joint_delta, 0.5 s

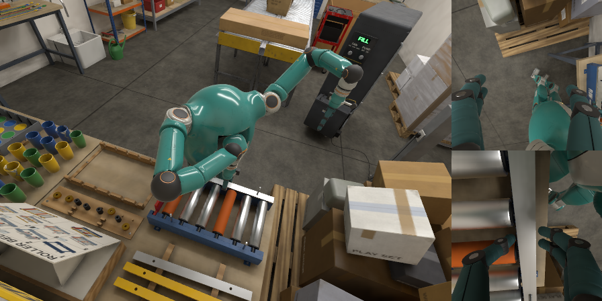R joints 99 51 -80 142 -91 79 158, 250 -76 83, -1 4 -100, -70 71 4, 37, tips 0 -27 146, 12 26 147, -12 27 147. L joints 63 133 -28 117 -47 99 -43, 253 418 337, 0 0 -100, 45 -89 0, 126, tips 0 75 145, 12 -74 147, -12 -74 147. Torso joints 468. Base. Camera 698 -438 930, -55 39 -73, 46 88 12

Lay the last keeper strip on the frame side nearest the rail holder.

R542527552501587517483501t500500500i500500500m500499500 B500500500
